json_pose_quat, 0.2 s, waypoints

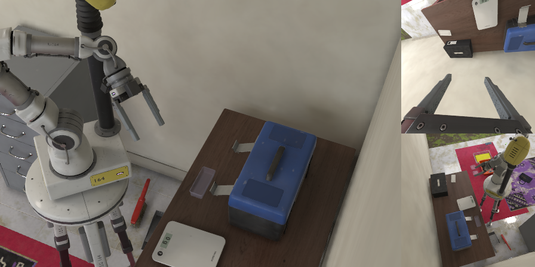R 200 207 595, 68 24 -70, -41 91 -9, 80. Camera 1187 -39 1693, -62 25 -74, 37 93 1
{"arm": {"position": [0.200, 0.207, 0.595], "rotation": [0.386, -0.214, 0.897, 0.040], "gripper": 0.080}}

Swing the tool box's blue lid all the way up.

{"arm": {"position": [0.231, 0.250, 0.578], "rotation": [0.440, -0.248, 0.863, -0.008]}}
